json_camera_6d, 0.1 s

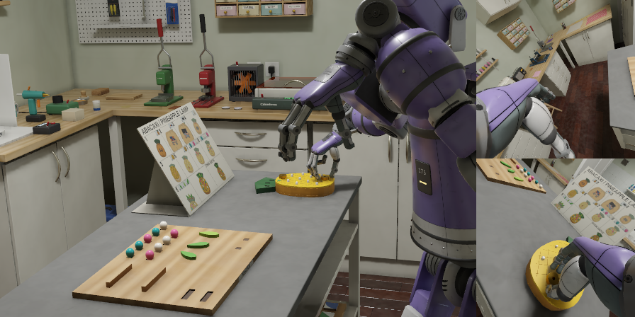R 278 52 2278, 4 96 26, -99 7 -9, 30, tips 15 24 124, 24 69 126, 7 70 125, -10 40 66. L 129 -19 1159, 4 97 26, 93 -13 35, 96, tips 15 12 123, 21 -106 124, 4 -106 125, -13 -107 122. Base. Camera 1569, -4 -96 -26
{"right": {"position": [0.278, 0.052, 2.278], "rotation": [0.104, 0.255, -0.961, -0.994, 0.067, -0.090], "gripper": 0.030, "thumb": [0.015, 0.024, 0.124], "index": [0.024, 0.069, 0.126], "middle": [0.007, 0.070, 0.125], "ring": [-0.010, 0.040, 0.066]}, "left": {"position": [0.129, -0.019, 1.159], "rotation": [-0.372, -0.224, 0.901, 0.928, -0.130, 0.351], "gripper": 0.096, "thumb": [0.015, 0.012, 0.123], "index": [0.021, -0.106, 0.124], "middle": [0.004, -0.106, 0.125], "ring": [-0.013, -0.107, 0.122]}, "base": [0.000, 0.000, 0.000]}

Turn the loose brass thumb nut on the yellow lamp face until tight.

{"right": {"position": [0.278, 0.053, 2.280], "rotation": [0.101, 0.254, -0.962, -0.994, 0.068, -0.086], "gripper": 0.022, "thumb": [0.015, 0.030, 0.125], "index": [0.024, 0.063, 0.126], "middle": [0.007, 0.065, 0.125], "ring": [-0.010, 0.040, 0.066]}, "left": {"position": [0.129, -0.019, 1.160], "rotation": [-0.372, -0.224, 0.901, 0.928, -0.130, 0.350], "gripper": 0.096, "thumb": [0.015, 0.012, 0.123], "index": [0.021, -0.106, 0.124], "middle": [0.004, -0.106, 0.125], "ring": [-0.013, -0.107, 0.122]}, "base": [0.000, 0.000, 0.000]}
